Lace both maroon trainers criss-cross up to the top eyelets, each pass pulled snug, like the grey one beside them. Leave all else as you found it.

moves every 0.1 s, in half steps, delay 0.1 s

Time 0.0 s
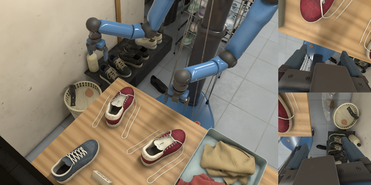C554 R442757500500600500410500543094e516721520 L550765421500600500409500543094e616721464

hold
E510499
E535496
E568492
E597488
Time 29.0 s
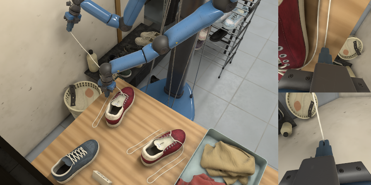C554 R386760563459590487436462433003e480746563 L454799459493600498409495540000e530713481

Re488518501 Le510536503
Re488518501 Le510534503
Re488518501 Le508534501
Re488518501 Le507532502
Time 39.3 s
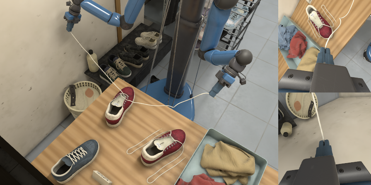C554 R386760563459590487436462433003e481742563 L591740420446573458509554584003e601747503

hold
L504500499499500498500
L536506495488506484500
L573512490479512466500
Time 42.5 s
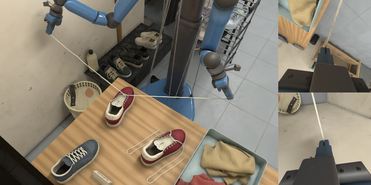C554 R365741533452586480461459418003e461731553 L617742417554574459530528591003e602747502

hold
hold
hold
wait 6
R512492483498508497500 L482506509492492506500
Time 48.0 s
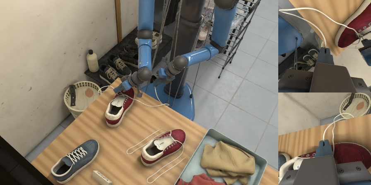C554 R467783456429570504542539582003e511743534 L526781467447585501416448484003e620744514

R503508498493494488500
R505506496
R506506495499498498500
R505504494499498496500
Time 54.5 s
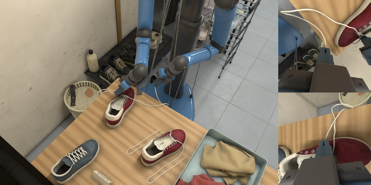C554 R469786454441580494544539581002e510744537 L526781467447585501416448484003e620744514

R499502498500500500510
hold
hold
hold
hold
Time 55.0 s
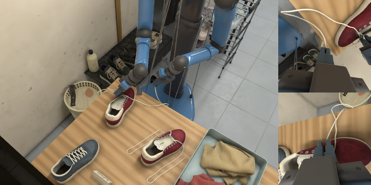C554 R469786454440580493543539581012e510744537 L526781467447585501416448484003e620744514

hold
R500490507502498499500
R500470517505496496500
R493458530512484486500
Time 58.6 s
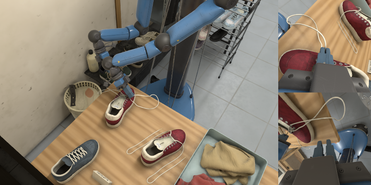C554 R457782493534585460450552569012e505747556 L493783446555570454476461411003e534715488

L493508498502504513500
L496508498504506515500
L497506500503504510500
L494504499501502504500
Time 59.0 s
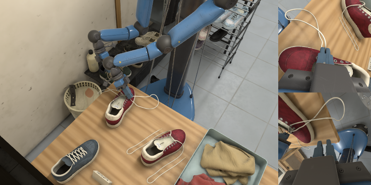C554 R457782493534585460450553569012e505747556 L491785446548575454477461411003e538720488

L493504500
L493506500503504508500
L498508497506510521500
L502506496505510524500
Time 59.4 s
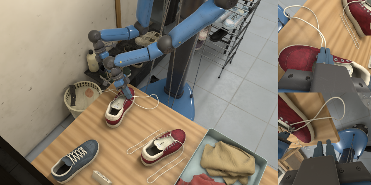C554 R457782493534585460450553569012e505747556 L490785446545577454476461411003e539720488

L503506498504506515500
R499500498
L499504498
hold
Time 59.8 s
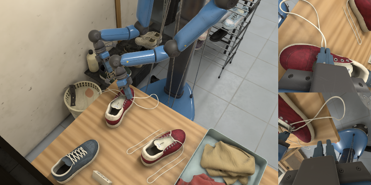C554 R457782493534585460450552569012e505747556 L490786446534582455477461411003e547728489

hold
hold
L500500500500500500500
hold
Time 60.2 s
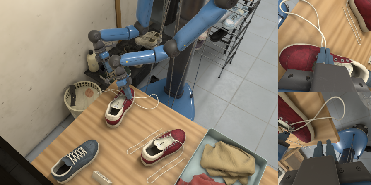C554 R457782493534585460450553569012e505747556 L490786446535582455476461411003e547727489

hold
hold
L500500500
hold
hold
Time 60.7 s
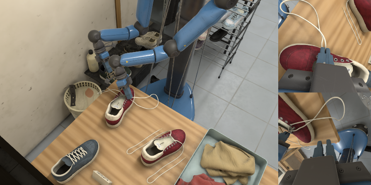C554 R457782493534585460450552569012e505747556 L490786446535582455476461411003e547728489

hold
L500500500500500500510
hold
hold
hold
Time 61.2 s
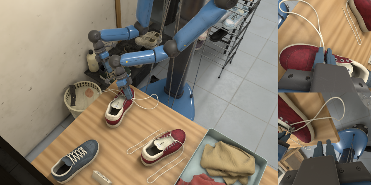C554 R457782493534585460450552569012e505747556 L490785446535582455476461411012e547728489

L501498502
L508484507504502502500
L515468514510508503500
L529464516520522507500
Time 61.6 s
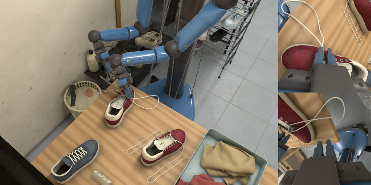C554 R457782493534585460450553569012e505747556 L491783447533583456475463410013e549729489

L543468517532534513500
L553470517538544517500
L556470518536556521500
R501496494504502502500 L558474521532564526500
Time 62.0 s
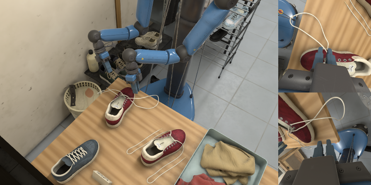C554 R457782493534585460450553569012e505747556 L500776451513595471453480414013e564738490

R500484483517510510500 L559480525526570528500
R502470466527520520500 L559490528518572531500
R505456444534534535500 L558506534511572534500
R513452430531526547500 L559524538503568538500
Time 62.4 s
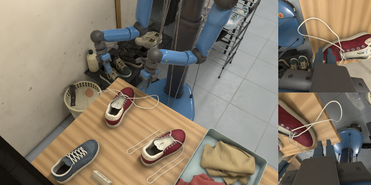C554 R457777488520593470454536581012e504746554 L513772457480597490419477446013e588746494

R526462428516490551500 L556540541496558541500
R533480435505454546500 L546544538493544538500
R533496448502430536500 L531532532493526528500
R531508462503422528500 L517518520495512516500
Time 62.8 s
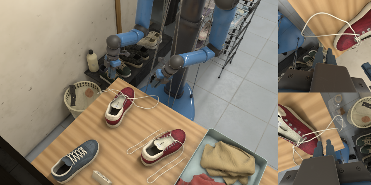C554 R463771472488597480434507574012e505746549 L524780465451587501414453480013e614746509

R530514467505420524500 L506510508498506507500
R530514467507418522500 L500504500
R530514467508418521500 L499500498500500500500
R533514468508420521500 L502500499
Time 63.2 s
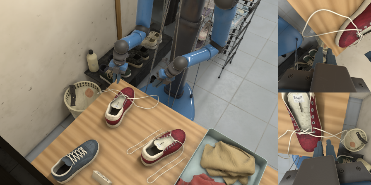C554 R470773465484596475403489522012e507746548 L526782467447585501416448485013e619744514

R534512469507420522500
R533512470505420524500
R533514470506420525500
R532514469508420527500
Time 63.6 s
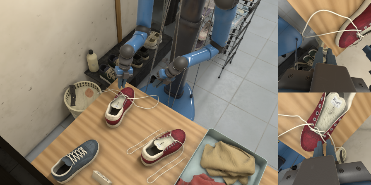C554 R477776458484594471412473462012e508746548 L526782467447585501416447485013e619744515

R530512467508420527500
R530510470506424525500
R526510475505434524500
R520508480504448519500
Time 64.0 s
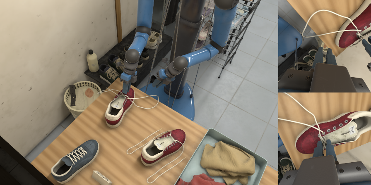C554 R484780450483593466460462417012e509746546 L526782466447585501416448485013e619744514

R515506486504466512500
R508502494502480506500
R503500498
R500500500498498501500
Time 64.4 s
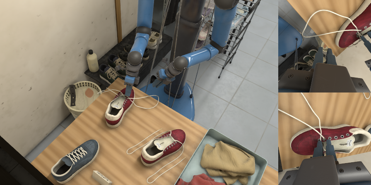C554 R486780448484592465478462410012e509746545 L526782467447585501416448485013e619744514

R500500500
R501500502500500500500
hold
R499500498500500500503
R489502496
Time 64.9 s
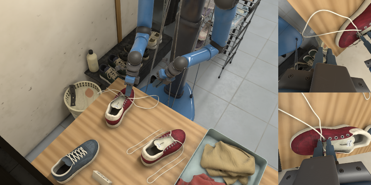C554 R486780448484592464478461410012e509746546 L526782467447585501416448485013e619744514

R478506491501502502500
R468510487501502504500
R462512483501502504495
R472514483
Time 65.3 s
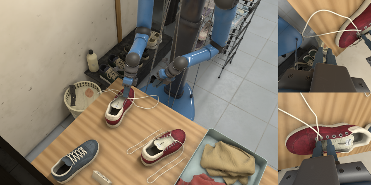C554 R481782446482592465478461410015e508745542 L526782467447585501416448485013e619744514

R489518488501502502500
R501516502
R506512511
R506510518
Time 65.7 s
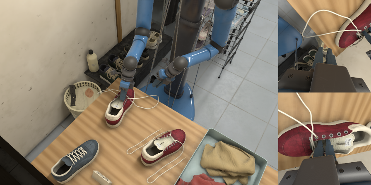C554 R479785444480592466477462410010e508745541 L526782466447585501416448485013e619744514

R505508516
R503508508
R502512499
R502512496
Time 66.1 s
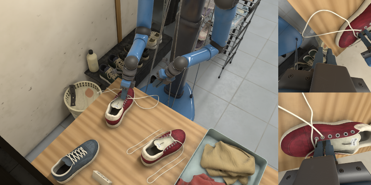C554 R480787447480592466477462410010e508746545 L526782467447585501416448485013e619744514

R503508498
hold
hold
R504506499500500500490
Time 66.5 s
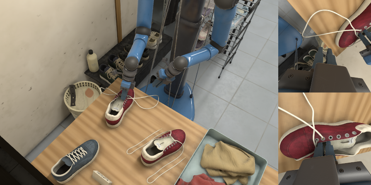C554 R480789447480592465477461411010e508746544 L526782467447585501416448485013e619744514

hold
hold
hold
hold
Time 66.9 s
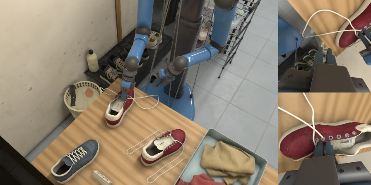C554 R480789447480592466478461411004e508746545 L526782467447585501416448485013e619744514

hold
hold
R499504498
R494506499
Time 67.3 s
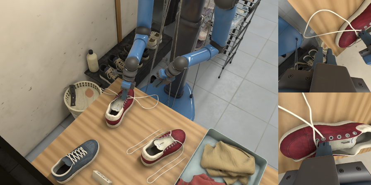C554 R480789447480592465478461411002e508746545 L526782467447585501416448485013e619744515

R492508499
R492508499
R491502502503504510500
R492498503507510522500
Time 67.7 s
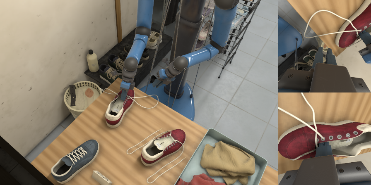C554 R479790447479592466478461411002e508746544 L526782467447585501416448485013e619744514

R495494504507512530500
R495492504507512530500
R495494504507512530500
R494494505507514530500
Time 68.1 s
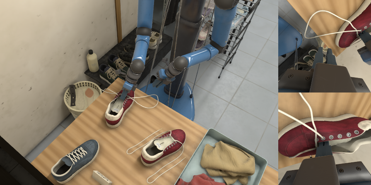C554 R478789447461588472478462410002e510745543 L526782467447585501416448485013e619744514

R494494505507514530500
R494492505507512530500
R491486502504504522500
R487482500504494512500
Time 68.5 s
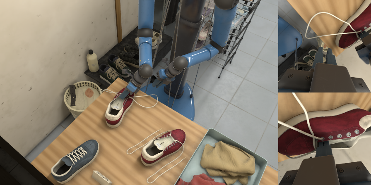C554 R477787448439577482478462410002e512745539 L526782467447585501416448485013e619744514

R478478501502492503500
R471474504
R465478506
R459488509498500501500
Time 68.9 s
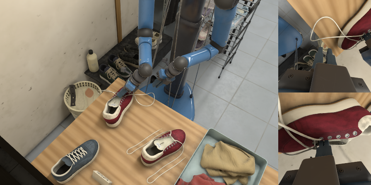C554 R472783449436575481483462409002e511745540 L526782467447585501416448485013e619744514

R462496509
R470502507500500500511
R482502503
hold
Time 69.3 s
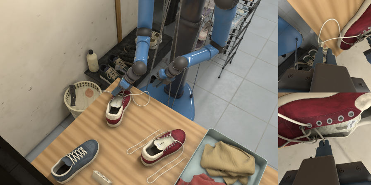C554 R464782450436575480483462409002e510745541 L526782467447585501416448485013e619744514

hold
hold
R516500498506500491500
R534500495512498476500
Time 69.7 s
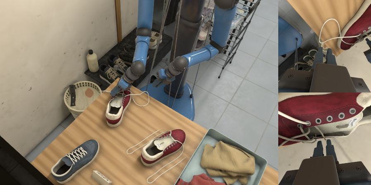C554 R464782451437575481482463409013e510745540 L526782467447585501416448485013e619744514

R537506490507492472500
R532514489499486476500
R526514491492486479500
R522510493488486477500
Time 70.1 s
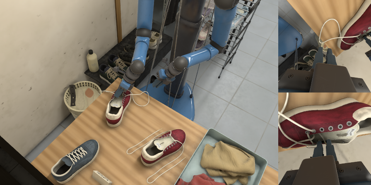C554 R471784448454586479483468407013e509745540 L526782466447585501416448485013e619744514

R519506496488486477500
R513504498489488478500
R508502497491492484500
R502500499
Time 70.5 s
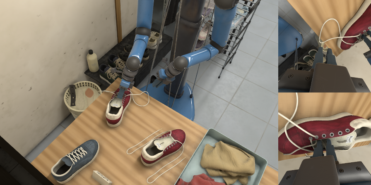C554 R475785447469590469486463408013e508745543 L526782467447585501416448485013e619744514

hold
hold
hold
R501482502
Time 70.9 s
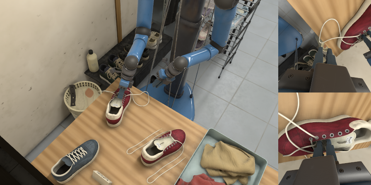C554 R475785447472590467486462409013e508745544 L526782466447585501416448485013e619744514

R505468504500498497500
R520474513499492488500
R534486522498486481500
R535494524497486482500
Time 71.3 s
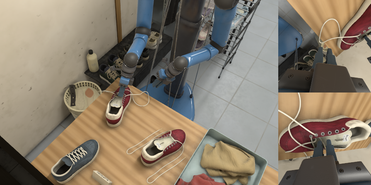C554 R477781448476591466487462408013e508746545 L526782466447585501416448485013e619744514

R528500517496490485500
R514502509498494491500
hold
hold
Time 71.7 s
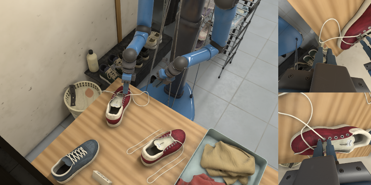C554 R483780452489592462490461408013e509746549 L526782467447585501416448485013e619744514

hold
R487502490501496504500
R471506482500490507500
R461510474502488509500
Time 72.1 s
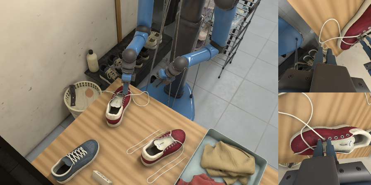C554 R481781451488592462493462408013e508746547 L526782467447585501416448485013e619744514

R460512473501488512500
R474514479500492507500
R494516489
R502516503
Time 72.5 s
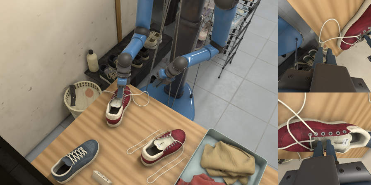C554 R474783446486592462502462407013e506745543 L526782466447585501416448485013e619744514

R505512514
R505510516
R504508515
R502506509
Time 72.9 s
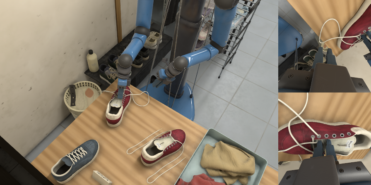C554 R475786448486591462502462407013e507746545 L526782467447585501416448485013e619744514

R500504503
R500510497
R500516493
R500514493
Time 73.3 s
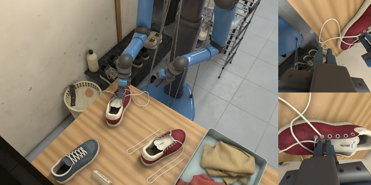C554 R475788449486592462502462407013e507746546 L526782467447585501416448485013e619744514

R500508497
R502506499
hold
hold
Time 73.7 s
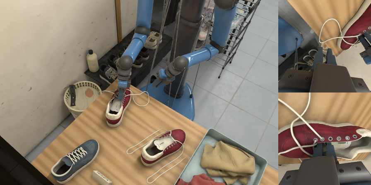C554 R475790448486592462502462407013e507746546 L526782467447585501416448485013e619744514

R500500500500500500494
R500500500500500500494
R500500500500500500494
hold
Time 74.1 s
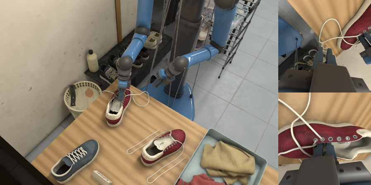C554 R475790448486592462502462407013e507746546 L526782467447585501416448485013e619744514

R502500499500500500495
hold
hold
hold
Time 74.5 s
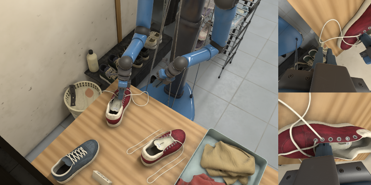C554 R475790448486592463502462407003e507746546 L526782467447585501416448485013e619744514

hold
hold
hold
hold
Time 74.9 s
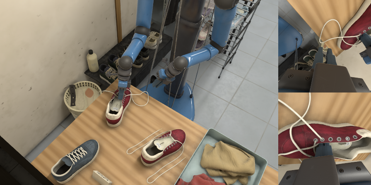C554 R475790448486592463502462407003e507746546 L526782467447585501416448485013e619744514

hold
hold
hold
hold
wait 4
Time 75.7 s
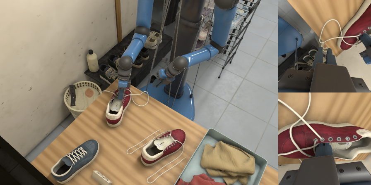C554 R475790448486592463502462407003e507746546 L526782467447585501416448485013e619744514

hold
hold
hold
hold
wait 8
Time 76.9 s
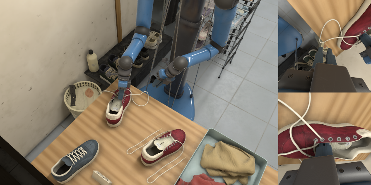C554 R475790448486592463502462407003e507746546 L526782467447585501416448485013e619744514

hold
hold
hold
hold
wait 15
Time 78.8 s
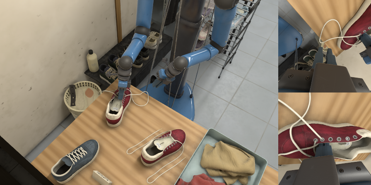C554 R475790448486592463502462407003e507746546 L526782467447585501416448485013e619744514

R499498498
R497498500
hold
R498500501500500503500
